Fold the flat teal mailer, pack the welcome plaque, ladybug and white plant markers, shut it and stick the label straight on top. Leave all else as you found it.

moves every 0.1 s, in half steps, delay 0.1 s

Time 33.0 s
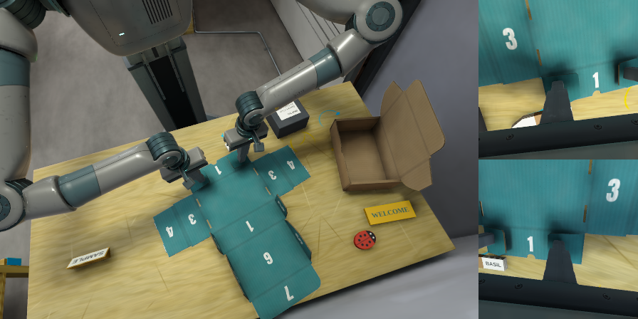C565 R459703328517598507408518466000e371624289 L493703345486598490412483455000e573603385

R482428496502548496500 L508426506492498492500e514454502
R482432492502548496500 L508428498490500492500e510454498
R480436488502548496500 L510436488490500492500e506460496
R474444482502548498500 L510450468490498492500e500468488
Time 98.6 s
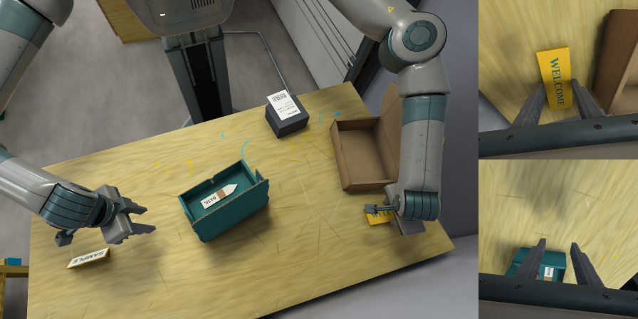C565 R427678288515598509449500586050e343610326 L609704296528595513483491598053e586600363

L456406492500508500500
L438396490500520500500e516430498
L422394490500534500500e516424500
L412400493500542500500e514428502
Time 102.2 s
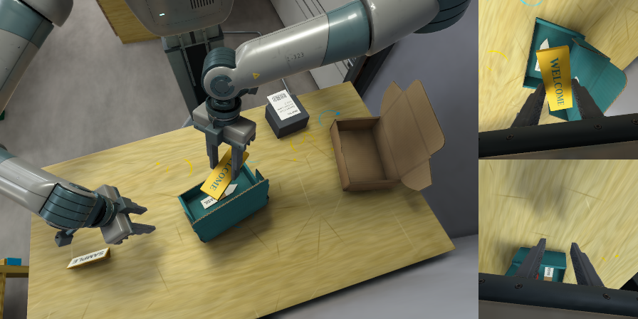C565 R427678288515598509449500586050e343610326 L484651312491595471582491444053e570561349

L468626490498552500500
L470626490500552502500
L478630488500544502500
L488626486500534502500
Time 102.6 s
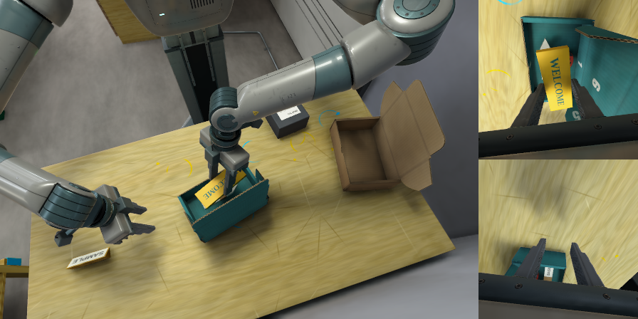C565 R427678288515598509449500586050e343610326 L478672310483595475563491423053e567575347

L494594492498520500500
L498552496498510500500
hold
hold
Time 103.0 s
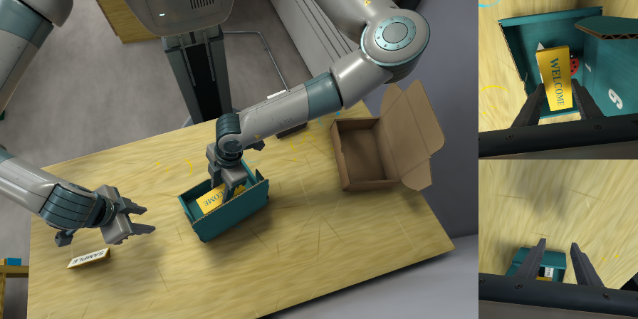C565 R427678288515598509449500586050e343610326 L477686308480595477554491416053e565586346

hold
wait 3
L504498502
hold
hold
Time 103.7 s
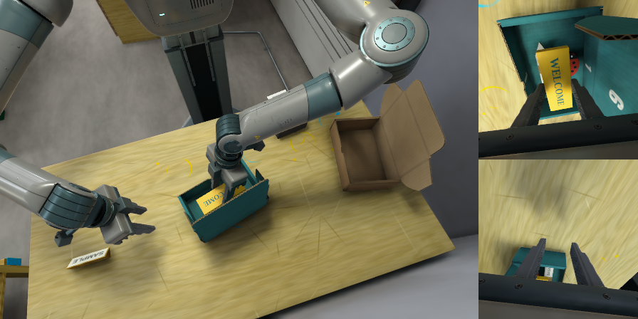C565 R427678288515598509449500586050e343610326 L477686308480595477554491416053e565586346

hold
hold
L502528502
L502558502
L502572504
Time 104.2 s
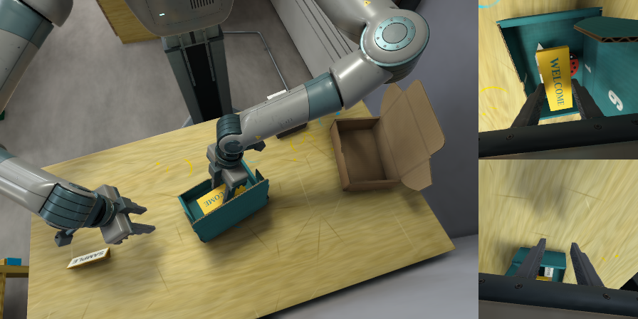C565 R427678288515598509449500586050e343610326 L478687308480595477554491416053e565587346

L502566502
L500550502
L500540504
L500526504
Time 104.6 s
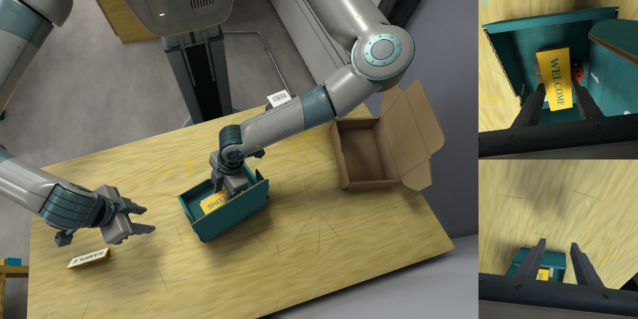C565 R427678288515598509449500586050e343610326 L478698308480595477554491416053e563594346

hold
hold
hold
L502500502500500500512
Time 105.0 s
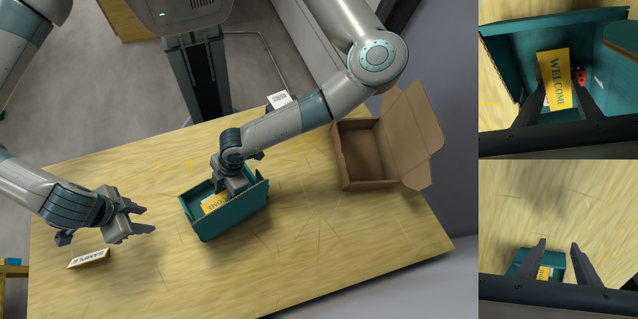C565 R427678288515598509449500586050e343610326 L478701308480595477554491416053e563597347

hold
L500500502
hold
L502474506
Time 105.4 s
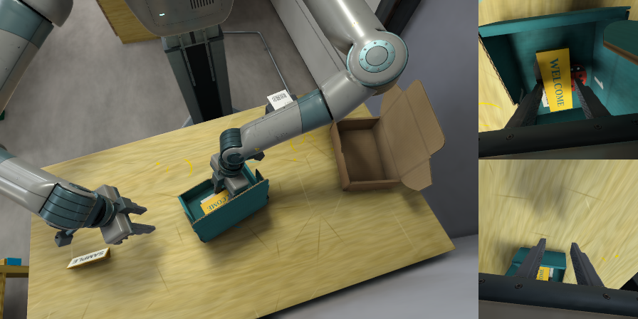C565 R427678288515598509449500586050e343610326 L478701308480595477554491416065e563597347

L508430510
L510388512
L510366512
L506380510502492502500
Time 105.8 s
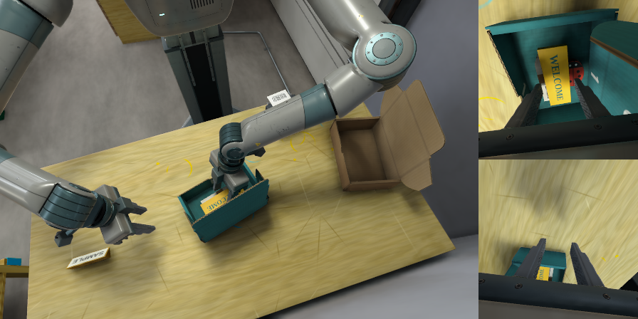C565 R427678288515598509449500586050e343610326 L478694309480595476554491416065e565592347

L502420506506478504500e508448500
L498458502508464506500e500478498
L496482498510456508500
L494492496508452508500
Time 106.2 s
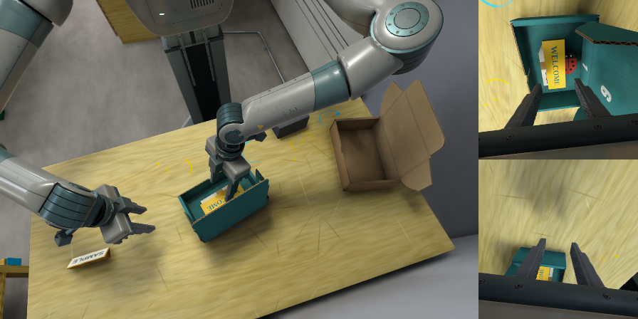C565 R427678288515598509449500586050e343610326 L479678309480595477561493421065e567581347

L492494496508450508500
L492496498506458506500
hold
L498498500502488502500
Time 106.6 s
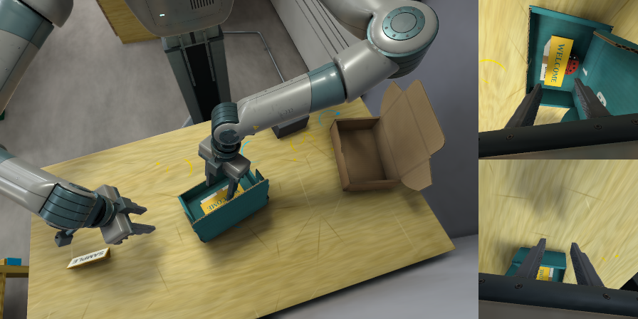C565 R427678288515598509449500586050e343610326 L477677309483596476580500440065e566583346

hold
hold
hold
B500499501
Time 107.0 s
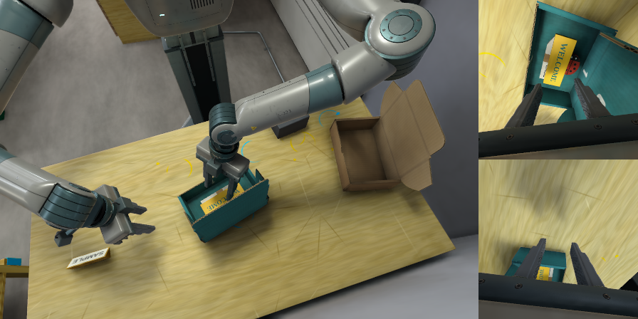C565 R427678288515598509449500586050e343610326 L477677308483596476583501444065e565584346

B496495507
B489486519
B482475534
B475464547
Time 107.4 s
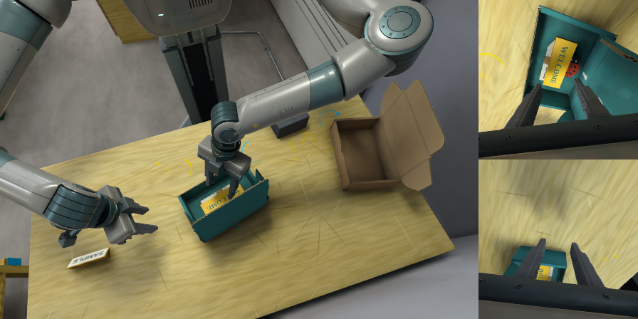C565 R428678288515598510447500585050e343610324 L478678309483596476584501446065e565584350

B470456557
B465450565
B464446571
B463444574
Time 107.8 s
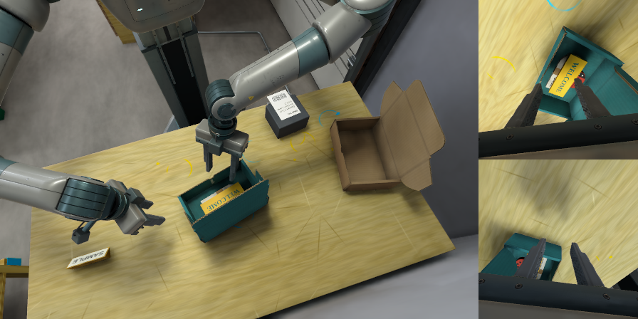C565 R433678294513598512432500573050e343610315 L478677324488596473592501462065e558584374

B463444573
B465447569
B468452563
B473460554
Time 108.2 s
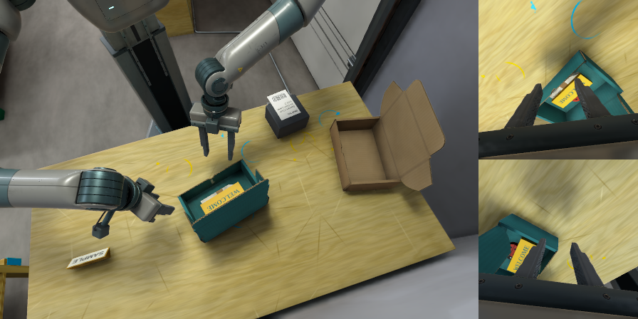C565 R438678300510598515419500558050e346610302 L476677338494596471598501481065e544584405

B478469543
B485479529
B492489515
hold
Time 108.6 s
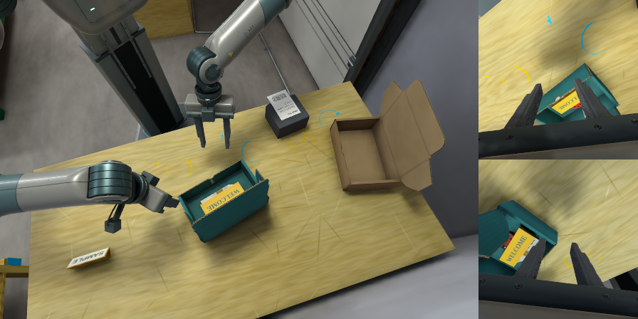C565 R440678304509598516413500549050e350610295 L474677346497596471600501493065e532584423

hold
hold
hold
hold
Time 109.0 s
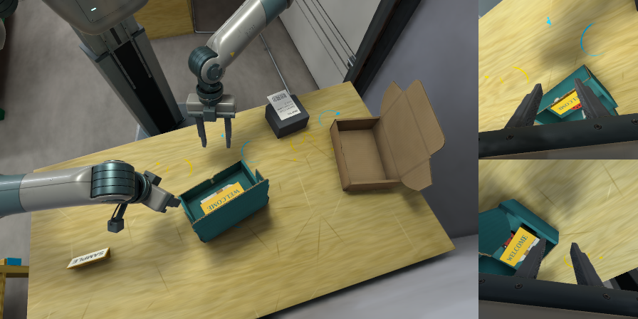C565 R441678304508598516412500548050e350610294 L474678346497596471600501493065e532584423

R524458492498508492460 L506498494504486506535
R552422482496516486460 L520500486508470512500
R576386474496524482460 L530500478510458518500
R584376472496526480486 L532500476512454520500
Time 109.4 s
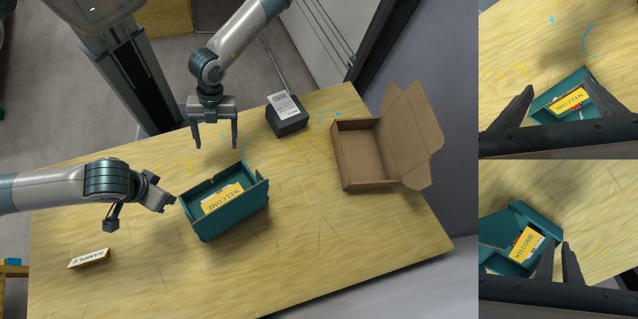C565 R444671302514598514415504553010e350609294 L475678345496596473600504501100e531584423

R584372470496528478500 L530498476512452520500
R584372470496528478500 L530500476512452520500
R584372468494528478500 L528498476512452518500
R586374468494528478500 L530498476512452518500
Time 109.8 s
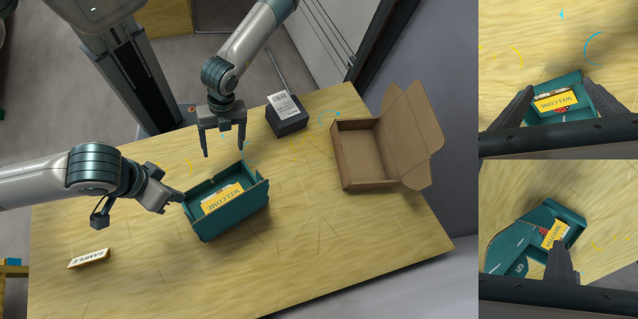C565 R458652297526596509425514564000e355603292 L480678340492597478595514528100e531586423

R592384461494528476500 L530498478510452520500
R600398453494528476500 L532500482510452520500
R610420441494528476500 L534500488512452520500
R614448433494528476500 L534498492512452520500
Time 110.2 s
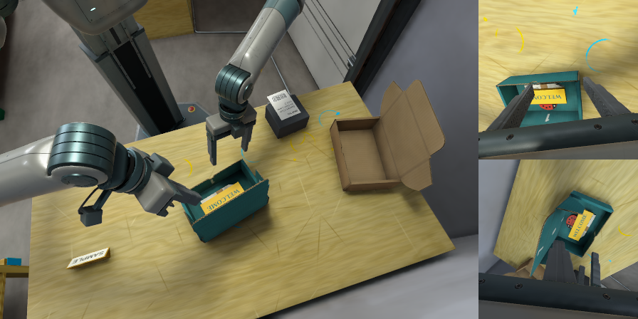C565 R472634290538592501438525574000e364597291 L485678337487597482582521552100e530589423

R600504437496524480500 L534498496512452520500e502510506
R574552448496516486500 L534498500512452520500
R544562468498510492500 L534498506512452518500
L534498510512454518500
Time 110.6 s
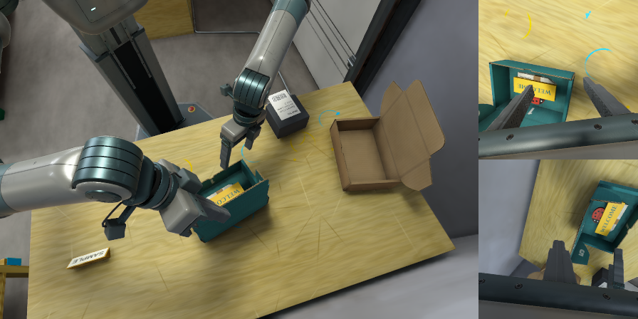C565 R488635280547588495450531581000e374597292 L491678335480597484563525573100e531591424

L536498514512454518500
L536498516510452520500
L538498514510452520500
R500500504 L534500510512452520500
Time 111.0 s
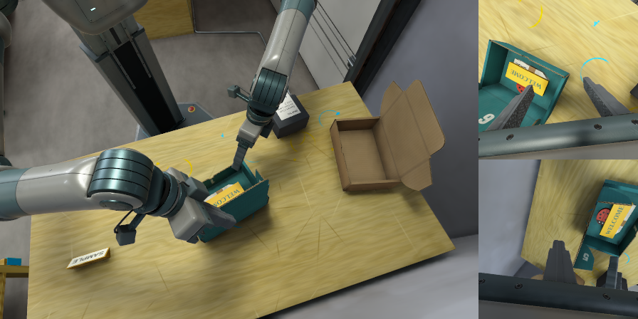C565 R489638278548588494452532581000e375600293 L496678337474595485539525588100e533593428

L532502504512452520500
L530502498512452520500e500514502
L528504492512452520500e498512500
L524504488512452520500
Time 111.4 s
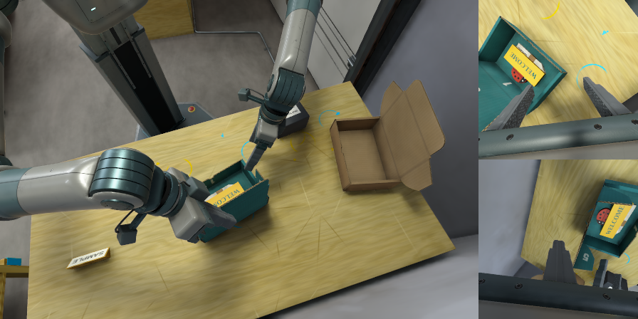C565 R489639278548588494452532581000e375600293 L501678337468593483512521597100e534595431

L522506482512454520500
L520506476512454520500
L518508472512454518500
L516508470512452518500
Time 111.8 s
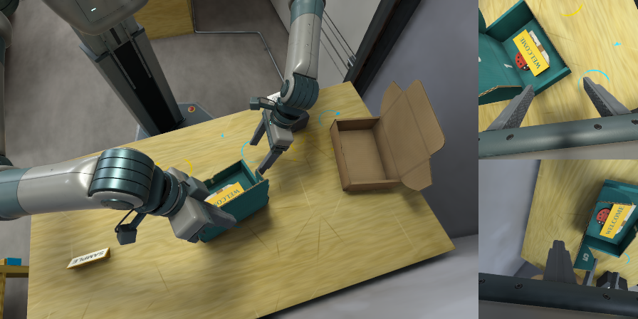C565 R489639278548588493452533581000e375600293 L505680334462591481485514598100e534597430

L514510468512452518500
L510514468512452520500
L496530464510460516500
L484540460506468514500e466530462
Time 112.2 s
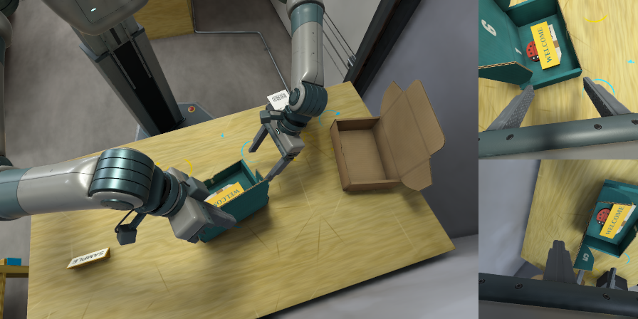C565 R489639278548588493452533581000e375600293 L507682329458588477459504591100e531601428

L482536470504480508500e470522468
R498498502 Le478518476
hold
hold
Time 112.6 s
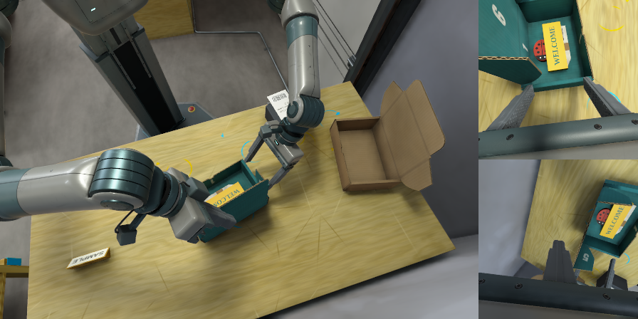C565 R489639278548588494452532581000e375600293 L505687324457587475449500586100e527604423

L500498502
hold
hold
R490500520 L498512502
R478500540 L496524502
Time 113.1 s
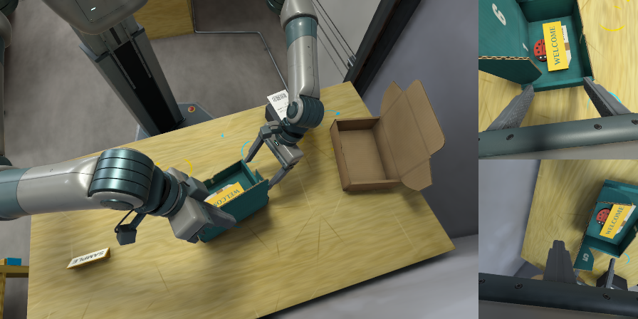C565 R489639278548588494452532581000e375600293 L505687324457587475449500586100e527605423

R460504568 L496534504
R445506588 L498532504
R435514608504500502500 L500522504
R429524620510500506500 L500522506
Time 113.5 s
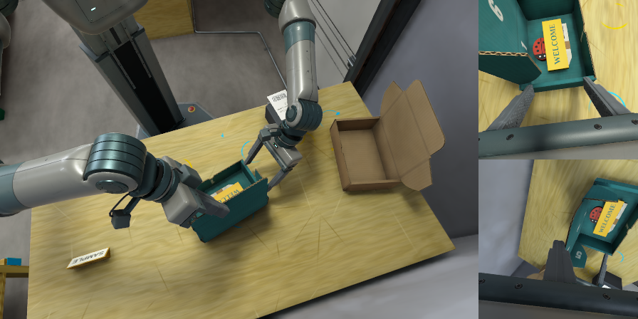C565 R485639286548587493452533581000e370602293 L505690323457586474449500586099e526607423

R427538622516498510500
R429550620524498516500
R431564616530498520500
R433578610536500524500
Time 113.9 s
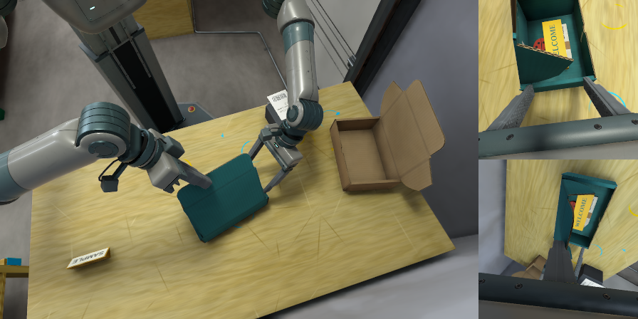C565 R473644305545589499451526583000e362605293 L505690323456586474449500586099e525608422

R439594600540500524500
R447606590542500524500
R456618576542500524500
R462626566540500524500e500558522
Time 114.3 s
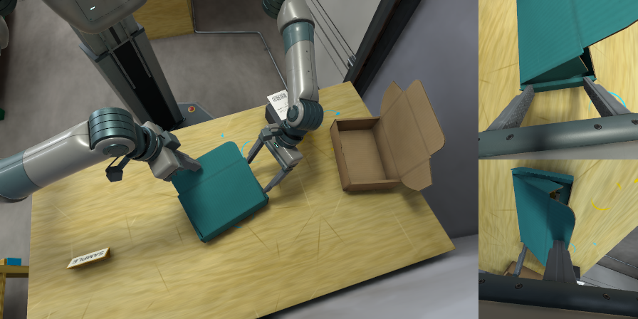C565 R464658321534593517449503586000e359612295 L505690323456586474449500586099e525608422

R470634552534498522500
R474640542526498516500
R478642538516500510500
R478640536
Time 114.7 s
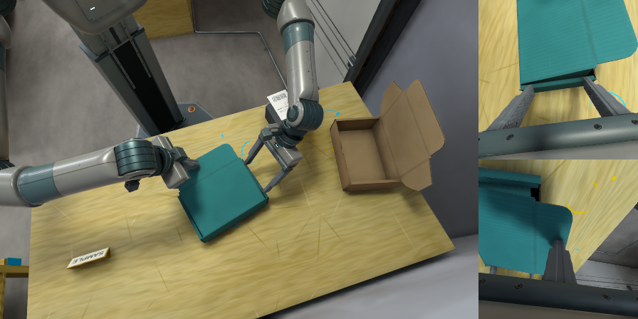C565 R459679330523591535449480584000e359622299 L505690323456586474449500586099e525609422

R484608526
R490570514498500500500
R498524498490500496500
R510480482480500488500
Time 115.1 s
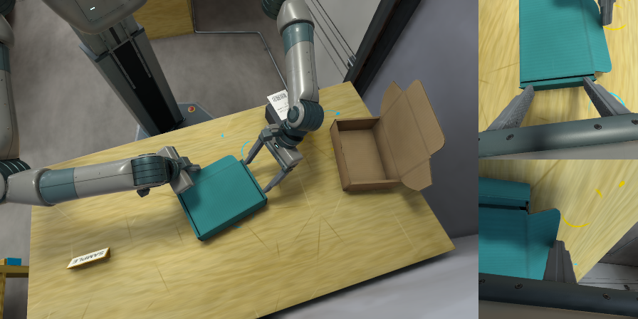C565 R456697334521590538450476583000e357630303 L505691323455586475449499586099e525609422

R524442462468500482500
R536420444462500478500
R546430432466500478500
R550454428474500482500
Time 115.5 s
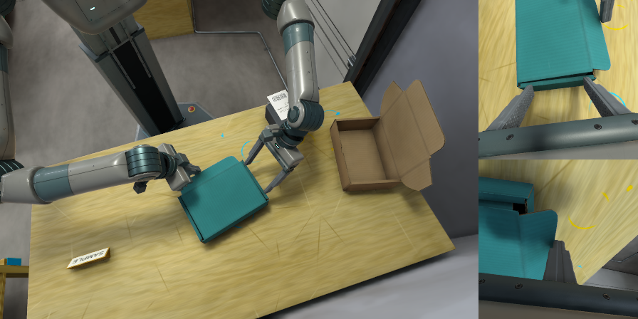C565 R457692331527592527449490585000e355627302 L505691323456586474448499585100e525609422

R538492446484500488500 L496514508
R526520468490500492500 L496504504
R512526486 L508476490
R506516496 L520444474e488460468
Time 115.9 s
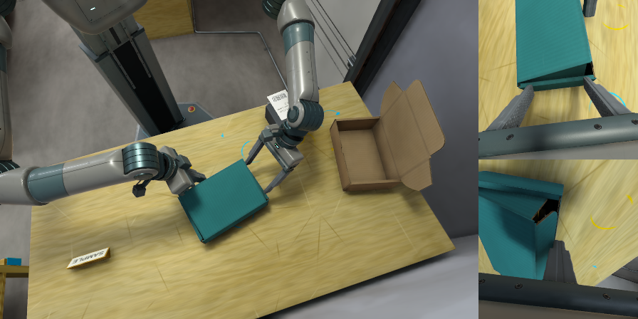C565 R463689322533593517448503586000e356625300 L505691323456586474448499585100e525608422

L532412456
L538398448
R502512500498500500500 L524402440
L502418436
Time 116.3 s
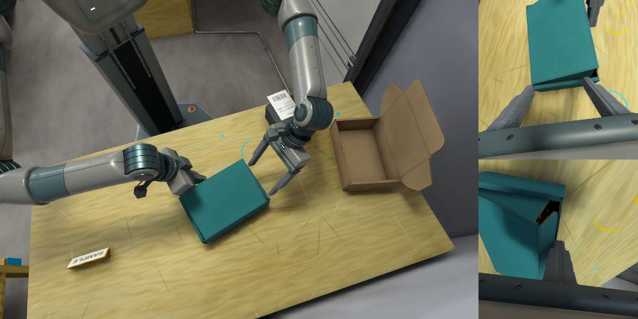C565 R464689321535592516448505585000e356626301 L509681318457587474449500586100e523602417

R502512500496500498500 L468460446
R502510500492500494500 L444506464
R500508500480500488500 L444546490
R498502506468500482500 L460564508
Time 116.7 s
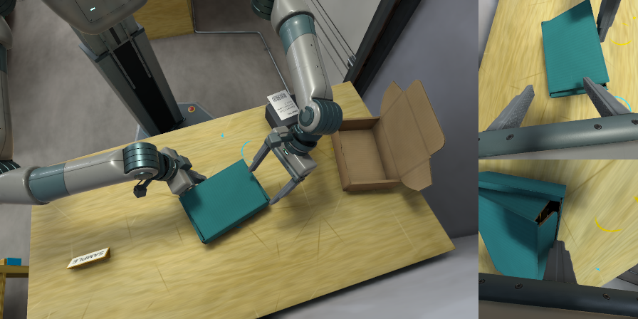C565 R464689321536592514448507585000e355626301 L507672309457587475449500586100e516598407

R486482526466502480500 L478566518e496536512
R472462544470500482500 L488564518e492532506
R464436546480500488500 L492562514
R460420534488500492500 L496554508
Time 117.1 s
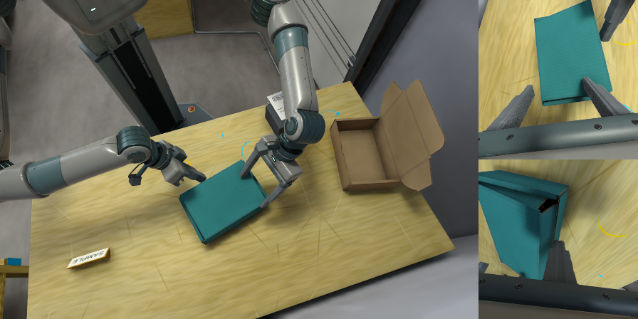C565 R462688324544590499450525583000e350628302 L502682310457587475449500586100e516603409

R470434518 L498538506
hold
R494484504
hold
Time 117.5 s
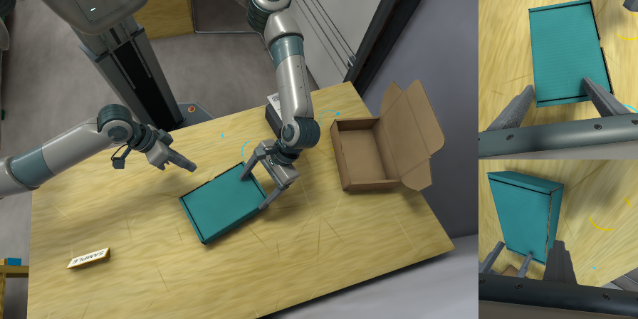C565 R457678328547588494451532582000e346626301 L501689310457587475449500586100e514607408

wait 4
R502498502
hold
hold
R470492482504502510540 L498462504498500498460
R438486462508502518540 L500428508498500496460
